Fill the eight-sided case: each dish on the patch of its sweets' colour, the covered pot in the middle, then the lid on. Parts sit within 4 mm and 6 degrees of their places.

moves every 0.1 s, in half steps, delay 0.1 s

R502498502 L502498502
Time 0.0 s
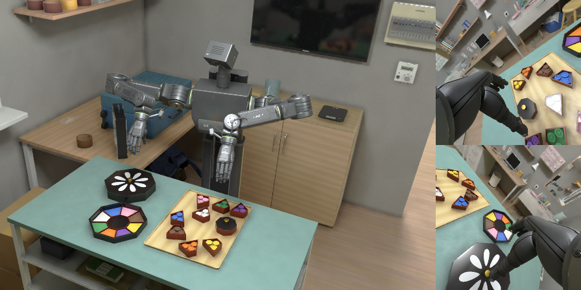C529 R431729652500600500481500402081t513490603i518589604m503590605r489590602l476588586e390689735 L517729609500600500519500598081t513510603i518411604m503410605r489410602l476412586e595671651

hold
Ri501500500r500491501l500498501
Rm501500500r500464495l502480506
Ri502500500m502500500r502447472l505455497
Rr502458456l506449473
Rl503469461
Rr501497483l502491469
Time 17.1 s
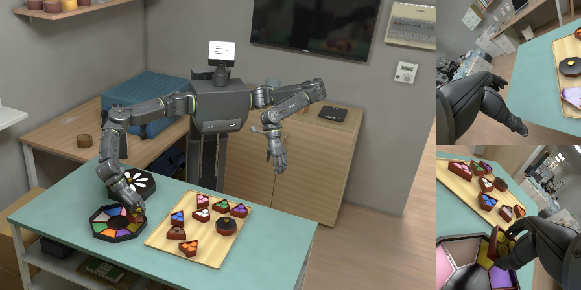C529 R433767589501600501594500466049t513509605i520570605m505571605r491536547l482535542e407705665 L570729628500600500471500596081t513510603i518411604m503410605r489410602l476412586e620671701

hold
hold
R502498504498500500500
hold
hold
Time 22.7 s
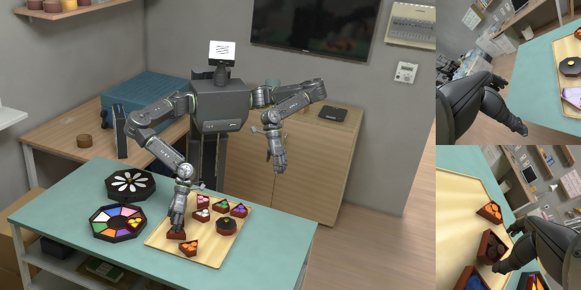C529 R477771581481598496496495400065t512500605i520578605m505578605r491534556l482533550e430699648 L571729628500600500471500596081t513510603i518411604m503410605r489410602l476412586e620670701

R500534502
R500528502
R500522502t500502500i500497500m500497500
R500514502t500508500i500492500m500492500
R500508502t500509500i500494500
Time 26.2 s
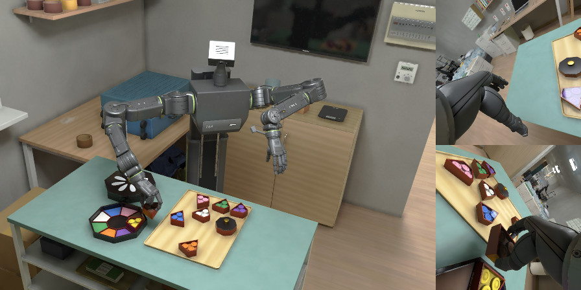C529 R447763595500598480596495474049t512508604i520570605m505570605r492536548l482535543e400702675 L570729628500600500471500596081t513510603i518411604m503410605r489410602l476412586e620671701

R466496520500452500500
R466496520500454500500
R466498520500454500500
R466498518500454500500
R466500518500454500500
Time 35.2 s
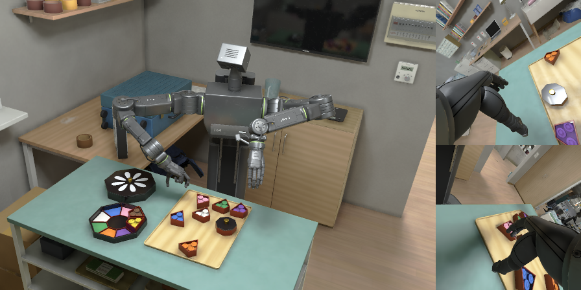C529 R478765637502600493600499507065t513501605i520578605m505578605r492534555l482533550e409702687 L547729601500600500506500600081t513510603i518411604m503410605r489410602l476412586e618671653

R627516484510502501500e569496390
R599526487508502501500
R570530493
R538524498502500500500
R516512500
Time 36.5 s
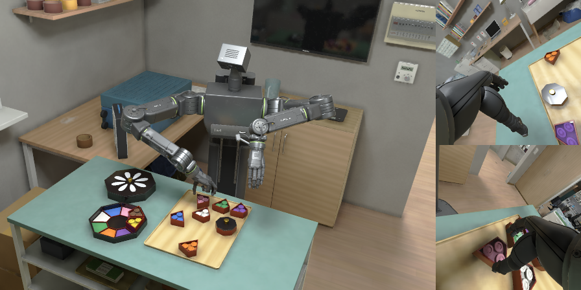C529 R501771634500600500600500506065t513501605i520578605m505578605r492534555l482533550e420703670 L547729601500600500506500600081t513510603i518411604m503410605r489410602l476412586e618671653

hold
R500512502
R500524502
R500532502
R500532500
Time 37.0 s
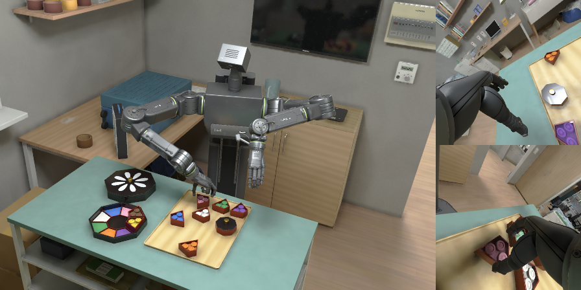C529 R501774634500600500600500506065t513501605i520578605m505578605r492534555l482533550e421705670 L547729601500600500506500600081t513510603i518411604m503410605r489410602l476412586e618671653

R500528500
R502522502t500503500i500497500m500497500
R502514502t500508500i500492500m500492500
Rt500502500i500499500m500499500
R500502502t500508500i500497500m500496500r500500499
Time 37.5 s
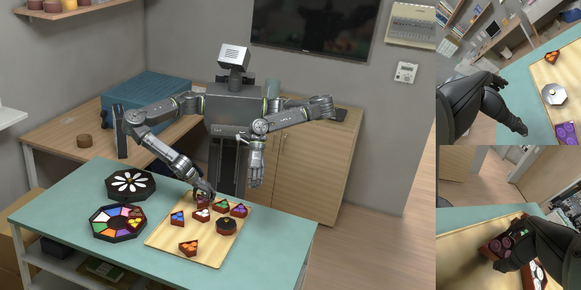C529 R501779634500600500600500506055t513505605i520573605m505573605r492534555l482533550e422707669 L547729601500600500506500600081t513510603i518411604m503410605r489410602l476412586e618671653

Rt500503500i500496500m500496500r499500500
Rt500504500m500495500
R500496502t500502500i500499500m500499500
R500484502t500511499i500497500m500497499r500500499l500500499
R500468502t501518498i500494500m500494499r501500497l501500498
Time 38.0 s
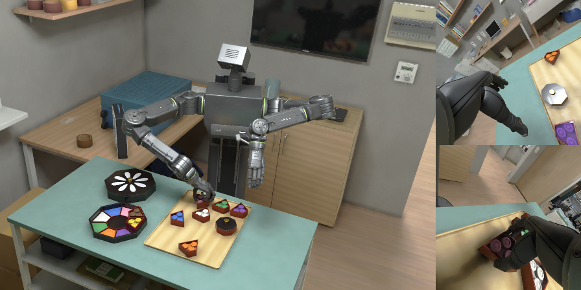C529 R501779634500600500600500506052t513507605i520571605m505571605r491533555l482533550e421707669 L547729601500600500506500600081t513510603i518411604m503410605r489410602l476412586e618671653

R500444502t501519498i499492500m500491499e496470502
R498428502500502500500t501519497i499490499m500489498r500500498l501500498
R481426496500514500500i499489499r500500498l500500498
R461436492500528500500r500500498
R444460486500540500500m499490498r500500498l500500498
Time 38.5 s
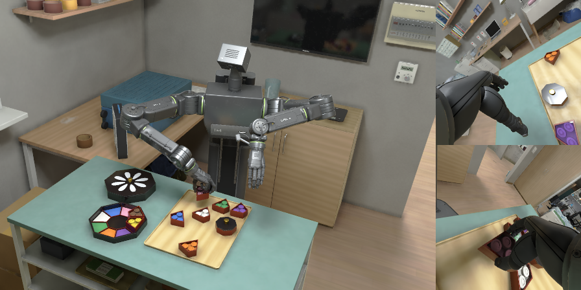C529 R499766633500600500600500502049t513509604i520571605m506571605r492533552l482533547e419702671 L547729601500600500506500600081t513510603i518411604m503410605r489410602l476412586e618671653

R436478485502546500500
R434494483502548500500i499491499r500500498l500501498
R434498483500548500500
R434500483500548502500e475492547
R436498483500548502500r500501499l500501499
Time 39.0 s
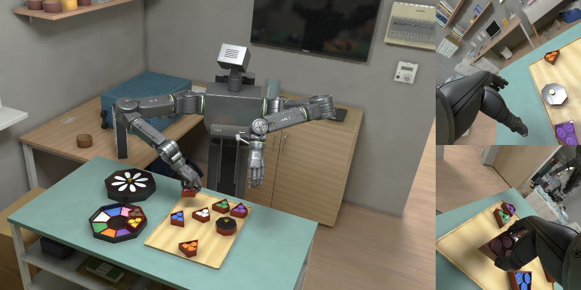C529 R484763629500600500594500465049t513509604i519571605m505571605r492533549l482534544e410699685 L547729601500600500506500600081t513510603i518411604m503410605r489410602l476412586e618671653

R436496483500548502500
R436496485498548500500
R434498485498548500500
R434500485500548500500r499501499l500500499
R434498483500546502500
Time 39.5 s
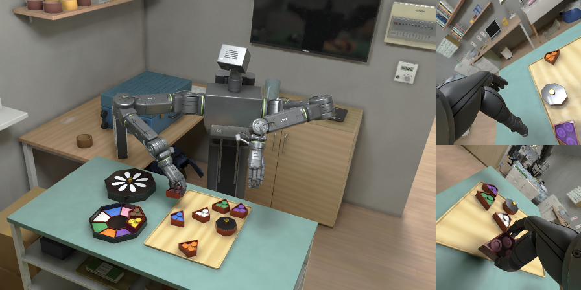C529 R470763625501600500575500434049t513509604i519571605m505571605r492534548l482535543e406700695 L547729601500600500506500600081t513510603i518411604m503410605r489410602l476412586e618671654

R436498483500546502500
R436498483500548502500
R436498483500548500500
R434498483498548500500
R436498483498548500500e496498519
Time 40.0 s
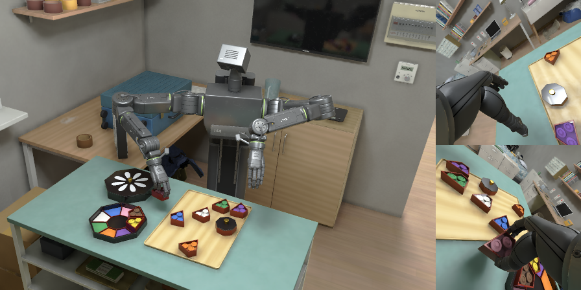C529 R455763621501600500548500412049t513509604i519571605m505571605r491535547l481535543e404701702 L547729601500600500506500600081t513510603i518411604m503410605r489410602l476412586e618671654

R436498483500548502500
R436498483500548502500
R434498483500548502500
R436498483498546500500
R436498485500548500500
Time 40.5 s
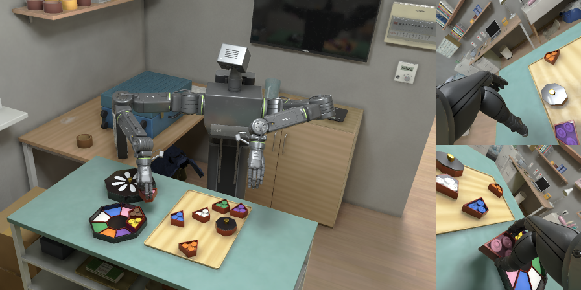C529 R442763617500600500517500402049t513509604i519571605m505571605r491535547l481535543e403701705 L547729601500600500506500600081t513510603i518411604m503410605r489410602l476412586e618671653

R436498485500546502500
R436498485500548502500
R438500485500546502500
R444504486498542500500
R452510487498534502500
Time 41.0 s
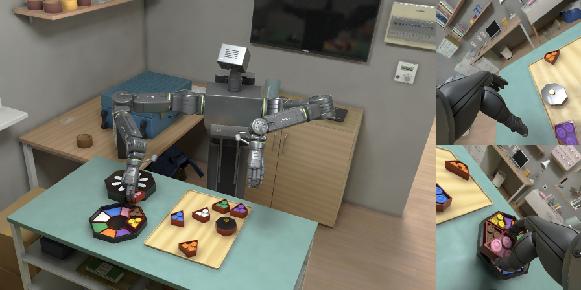C529 R427763613501600500480501402049t513509604i519571605m505571605r491535547l481535543e403702705 L547729601500600500506500600081t513510603i518411604m503410605r489410602l476412586e618671653

R467518491500526502500
R479522494500518502500
R490518499
hold
hold
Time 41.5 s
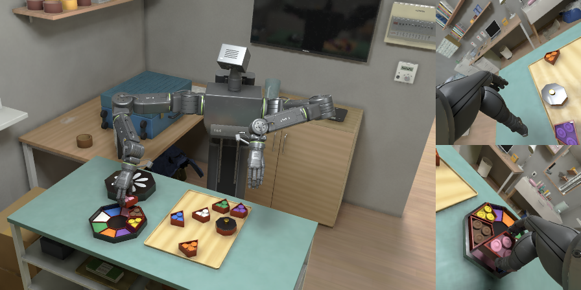C529 R421767612500600500467500406049t513509604i519571605m505571605r491535547l481535543e404702703 L547729601500600500506500600081t513510603i518411604m503410605r489410602l476412586e618671653

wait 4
R504496502
hold
Rt500519498r500501499
hold
hold
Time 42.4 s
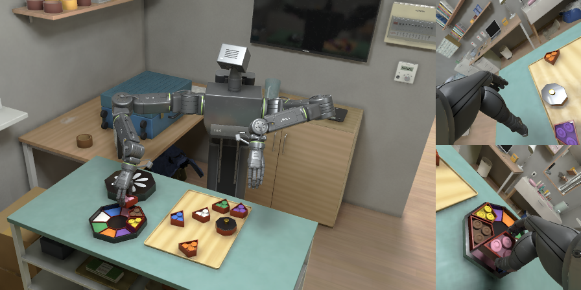C529 R422767612500600500467500406049t512509604i519571605m505571605r491536547l481535542e404702703 L547729601500600500506500600081t513510603i518411604m503410605r489410602l476412586e618671653

R504506502
R504514502500498500500
R504524502
R502528502
R502530502
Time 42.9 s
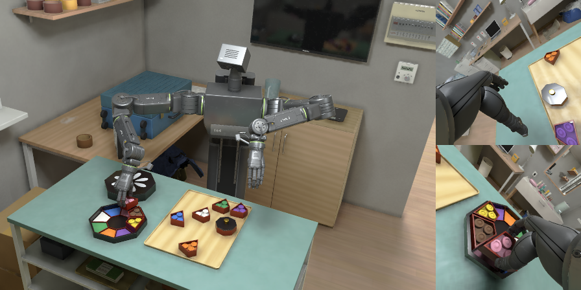C529 R422770612500600500468500405049t512509605i519571605m505571605r491536547l481535542e404703702 L547729601500600500506500600081t513510603i518411604m503410605r489410602l476412586e618671653

R502528502e502502486
R502526502e502498486
R502522502
R502518502
R502514504
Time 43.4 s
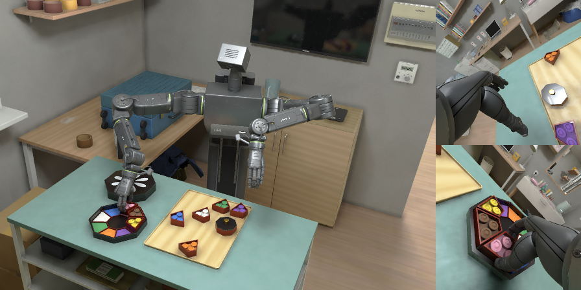C529 R422777612500600500468500405049t512509605i519571605m505571605r491536547l481535542e404703699 L547729601500600500506500600081t513510603i518411604m503410605r489410602l476412586e618671653

hold
hold
hold
Rt501510499i500495500m500495499 L517496504500502500500
R502498502t501500500i500499500m500499500 L533492509500506500500
R502496502t500499500i500501500m500501500 L560486514500508500500
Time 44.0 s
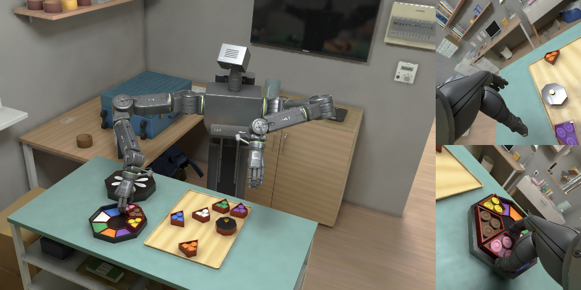C529 R422778612500600500468500405050t512508604i520571605m505571605r491536547l481535542e404703699 L548729602500600500507500600081t513510603i518411604m503410605r489410602l476412586e620671654

R502496502t500499500i500502500m500502500 L580482518500512500500
Rt500499500i500502500m500502500 L603478521500516500500
R502494502t500498500i500503500m500503500 L617474524500518500500e599528580
R502478502t500494500i500505500m500505500r500499503l500499503 L626472527500520500500e598536590
R508458501500498502500t500497500i500502500m500502500 L628472527500520500500e591542595
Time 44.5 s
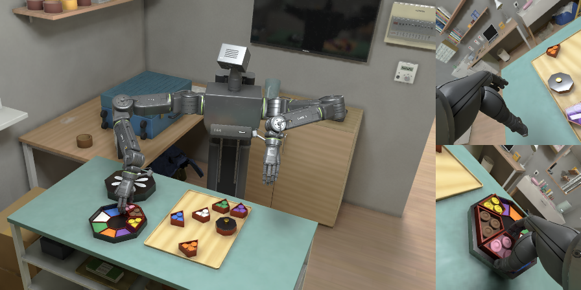C529 R422777612500600500468500405057t512505605i520574605m505574605r491536547l481535542e404703700 L567724605500600500517500599081t513510603i518411604m503410605r489410602l476412586e639676669

R534440500502490504500t500496500i500503500m500503500r500499506l501499505 L628472527500520500500e580550594
R564436499505478506500r500499503l501499502 L630472526500520500500e568554591
R600448497507468507500r500500502l500500501 L630472526502520500500
R622466495509460509500r500500502l500500501 L630472526502520500500
R634484496511456511500l500500502 L630474526500520498500
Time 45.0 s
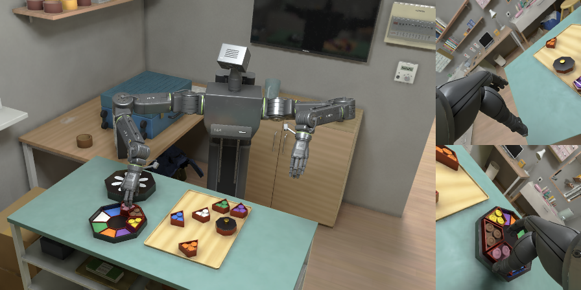C529 R431767612497600502478501403065t512501605i520578605m505578605r491534552l482533547e405701699 L591719610499600500530501595081t513510603i518411604m503410605r489410602l476412586e653685685

R636494495511454511500e534480422 L625472525500520498500
R638498495509454511500r500500502e541478415 L615474524500520498500
R638500497507454511500l501500501e553476410 L601476521500518500500
R638500497505454513500 L580482518500514498500
R637502497505454513500 L558488514
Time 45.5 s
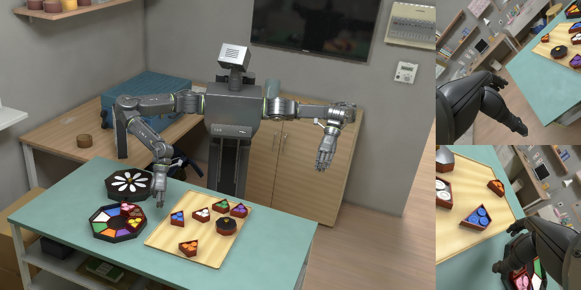C529 R463765610485599507514509401065t512500605i520578605m505578605r491534555l482533549e415696678 L619713615499600499545501589081t513510603i518411604m503410605r489410602l476412586e659697700

R637500497505454513500l500500501 L531490509502504498500
R635504498503456514500
R629508500503456512500e586492420 L502496504
R621514499501460512500e587494428
R595524502501468508500e571502446
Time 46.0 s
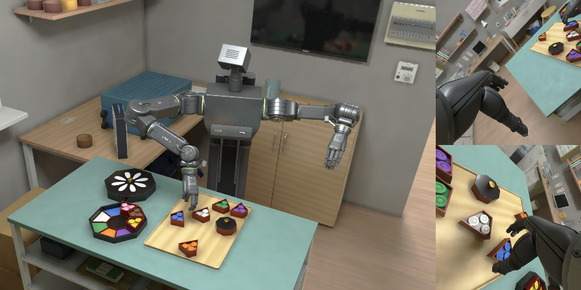C529 R492766609473596503544515412065t512500605i520578605m505578605r491534555l482533550e432694660 L625712616500600500548500588081t513510603i518411604m503410605r489410602l476412586e659697701

R564530501501478506500
R532522501500488502500
hold
R500502502 L496498502
R498500502
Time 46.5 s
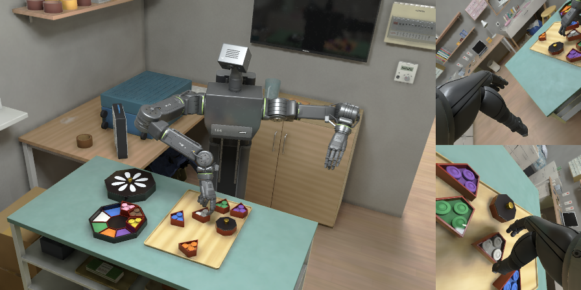C529 R503771608469595500555518418065t512500605i520578605m505578605r491534555l482533550e439695655 L625712616500600500547500588081t513510603i518411604m503410605r489410602l476412586e659698701

hold
hold
hold
R496500502 L496496502
R494500503 L494496505
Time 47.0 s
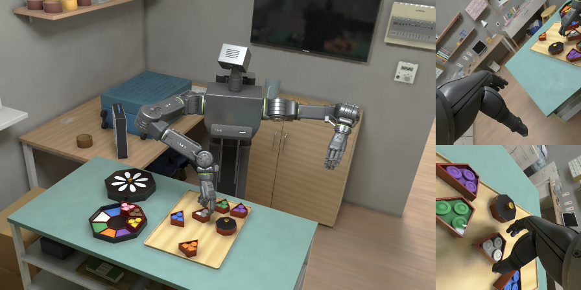C529 R503771608469595500555518418065t512500605i520578605m505578605r491534555l482533550e439695655 L625712616500600500547500588081t513510603i518411604m503410605r489410602l476412586e659698701

R494500503
hold
hold
hold
R498512502
R498528502
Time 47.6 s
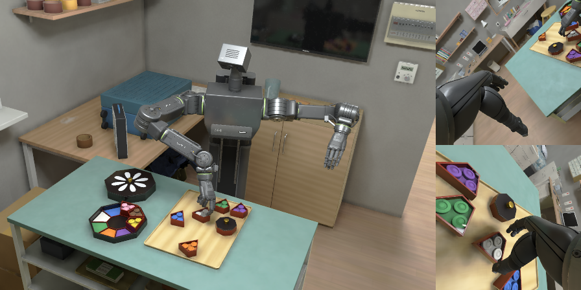C529 R502771608469595500555518418065t512500605i520578605m505578605r491534555l482533550e438696655 L625712617500600500547500588081t513510603i518411604m503410605r489410602l476412586e659698701

R498538502498498500500 L498498502
R498540502
R498534502
R498528502t501502500i500496500m500497500
R498518502t501508500i500491500m500491500
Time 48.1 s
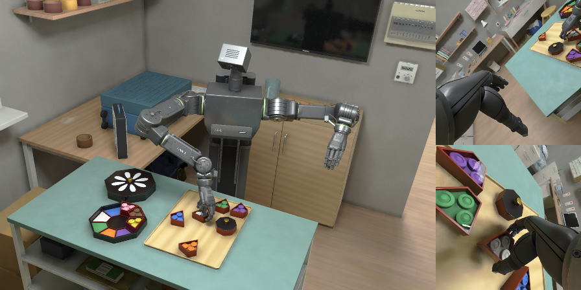C529 R502779608469595499555517418064t512501605i520577605m505578605r491534555l482533550e439701654 L625712617500600500547500588081t513510603i518411604m503410605r489410602l476412586e659698701

Rt500506500i500498500m500495500
Rt500506500i500497500m500497500r500500499l500500499
Rt500512499i500494500m500495499r500500498l500500498
Rt501519499i500489500m500491499l501500498
R498496502r500500498l501500498
R498486502t501519498i499489500m500490499r500500498l501500498
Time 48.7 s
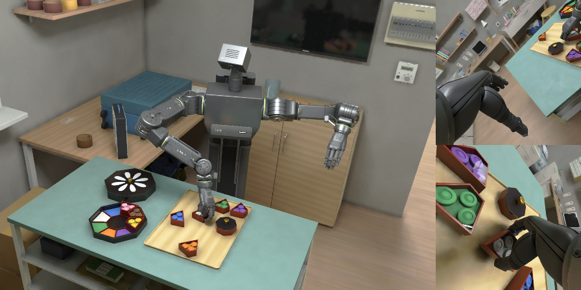C529 R502780608469595499555517418051t513508605i520571605m505571605r492534553l482533548e439702654 L625712617500600500547500588081t513510603i518411604m503410605r489410602l476412586e659698701

R498470502i499489499r500500498
R498446502r500500498l500500498e496462504
R492430503r500500498
R462426500500494500500
R425436496500488500500r500500498l500501498
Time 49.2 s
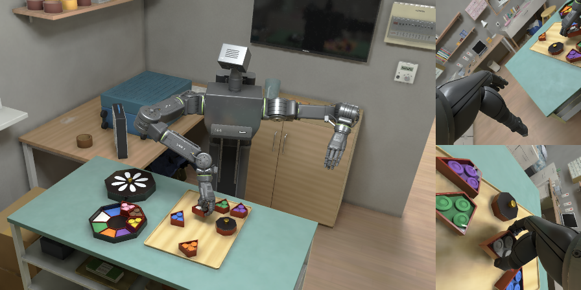C529 R501770608469595499556517419050t513508605i520571605m505571605r492534550l482533546e437695656 L625712617500600500547500588081t513510603i518411604m503410605r489410602l476412586e659697701

R389456494502480500500
R368476492502478500500
R360492493500476500500r500501498l500501499e418498581
R358498493500476500500e430504578
R358498491500474500500e440508575
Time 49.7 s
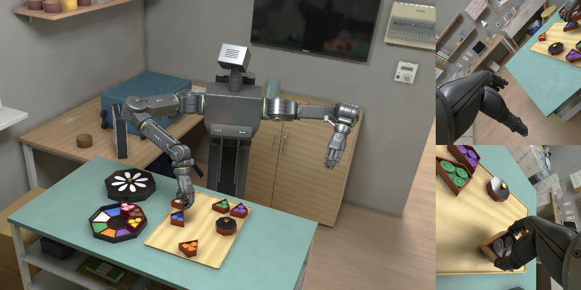C529 R474764607470595494568517429050t513508605i520571605m505571605r492535548l482535543e419692672 L625712617500600500547500588081t513510603i518411604m503410605r489410602l476412586e659698701

R358498491500474500500e447514572
R358498491500474500500e458520561
R358498493498474502500e466522554
R360498493498474502500e474520543
R358500493498474502500
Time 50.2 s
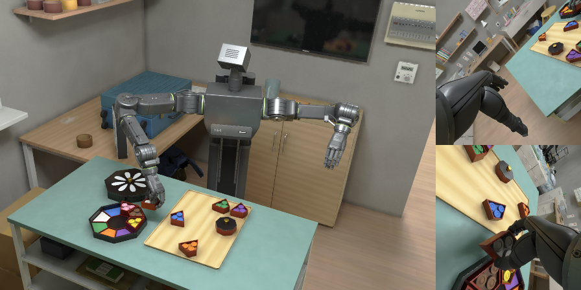C529 R444764604472595488580517443050t513508605i520571605m505571605r492535547l482535543e410696686 L625712617500600500547500588081t513510603i518411604m503410605r489410602l476412586e659697701

R360500491500474500500
R360500491500474500500
R362500491500474502500
R366502492498476502500
R383506494498478502500e514518466
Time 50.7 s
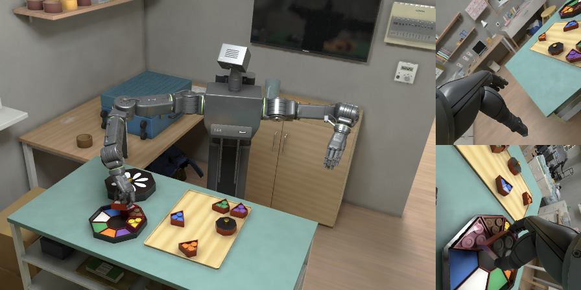C529 R414765602475595484590517459050t513508605i520571605m505571605r492535547l482535543e409701688 L625712617500600500547500588081t513510603i518411604m503410605r489410602l476412586e659697701

R401512495498482502500e520514458
R429518496500486502500e524514459
R455522497
R478516500500496502500
hold
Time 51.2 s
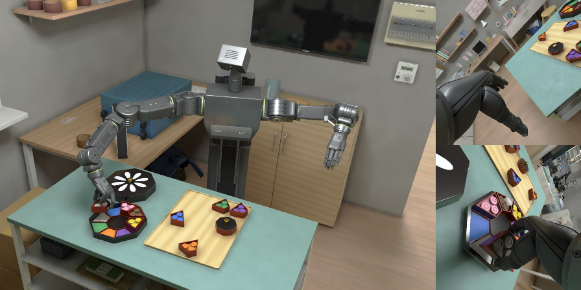C529 R399768601476595481593517467050t513508605i520571605m505571605r492535547l482535543e412704682 L625712616500600500547500588081t513510603i518411604m503410605r489410602l476412586e659698701

hold
R500498502
hold
hold
hold
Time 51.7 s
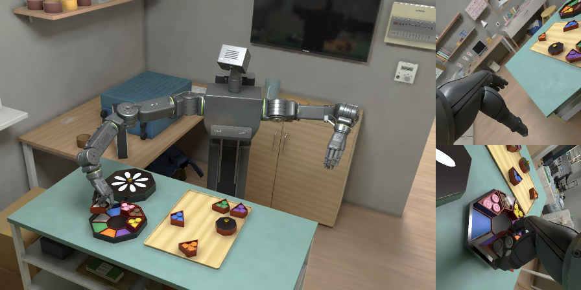C529 R399769601476595481593517468050t513508605i520571605m505571605r492535547l482535543e413705681 L625712617500600500547500588081t513510603i518411604m503410605r489410602l476412586e659698701

hold
R502498504
hold
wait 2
R502506502t502519497r500501499
R504514502498502500500
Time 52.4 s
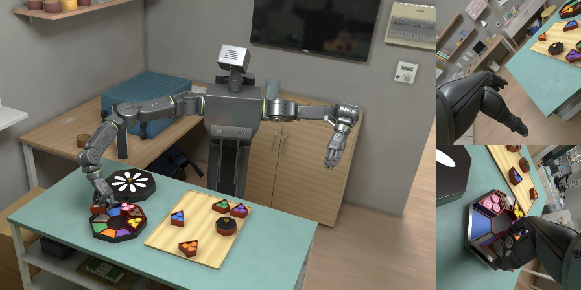C529 R399769601476595481593517468050t513508605i520571605m505571605r492535547l482535543e412705681 L625712617500600500547500588081t513510603i518411604m503410605r489410602l476412586e659698700

R504522502
R502526502
R500528502
R500530502
R500526502
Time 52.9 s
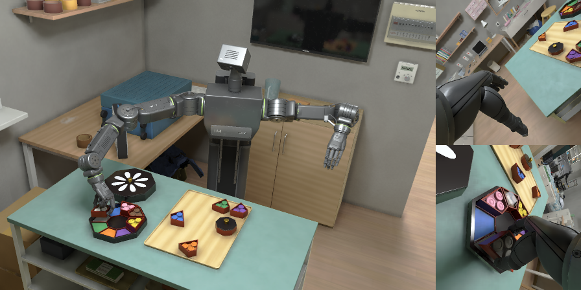C529 R399775601476595481593517467050t513508604i520571605m505570605r492536547l482535543e413708680 L625712617500600500547500588081t513510603i518411604m503410605r489410602l476412586e659698700

R502522502
R502516502
R500512502
R500508502
hold
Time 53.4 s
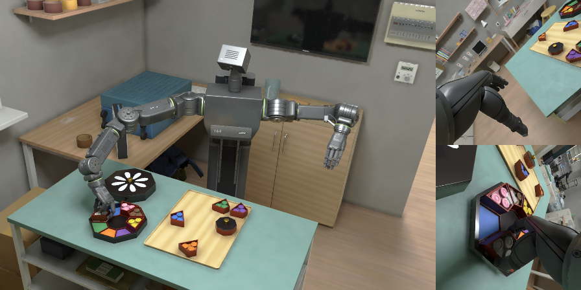C529 R399779601476595481593517467050t513508604i520571605m505570605r492536547l482535543e414710679 L625712617500600500547500588081t513510603i518411604m503410605r489410602l476412586e659698700

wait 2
R500498502t500510500i500495500m500496500
Rt500501500i501500500m500500501
Rt500499500i500501500m500501500
Rt500499500i500502500m500501500
Rt500498500i499502500m500502499
R500494502t500498500i500503500m500503500
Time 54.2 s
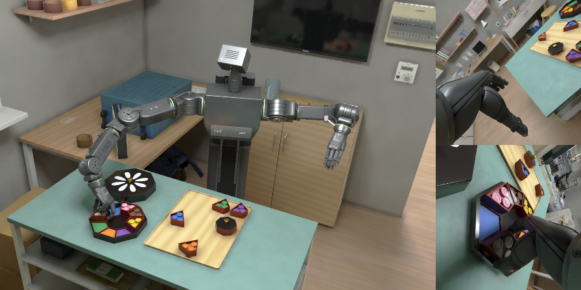C529 R399779601476595480593517467055t513505605i520573605m505572606r492536547l482535543e414710679 L625712617500600500547500588081t513510603i518411604m503410605r489410602l476412586e659698700

R500478502t500495500i500504500m500505500r500500502l500500501
R502456504t500497500i500502500m500503500r500499503l501498503
R507426507500504498500t499495500i500505500m500506500r500498506l501498504
R512404515502512496500l500499502e478450535 Le500498496
R523390526505524491500r500500503l500500501e473442553
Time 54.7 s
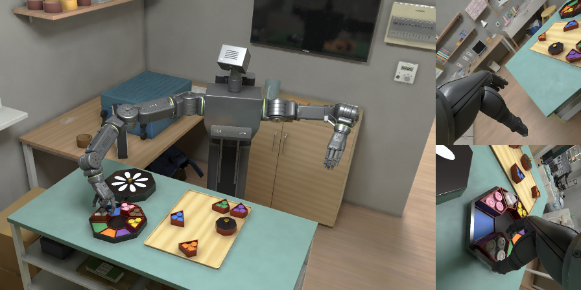C529 R400769601476595481592516465068t513499605i520579605m505580606r492534552l482533547e411705683 L625712616500600500547500588081t513510603i518411604m503410605r489410602l476412586e659698700

R534388539507534489500t500499500r500500503l500500501
R541394546507540487500r500500502
R544400550506544485500l500500501
R546404549506544483500r500500501l500500501
R546406549506546483500l500500501
